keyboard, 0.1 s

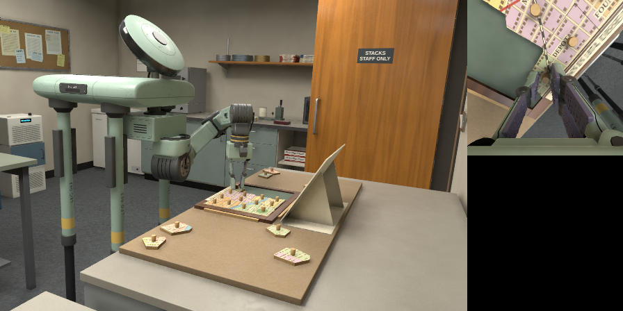R 30 355 1274, 0 100 0, -99 0 -16, 19. Base. Camera 403, 1 20 98, 100 -4 0

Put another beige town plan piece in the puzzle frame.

> r6 s1
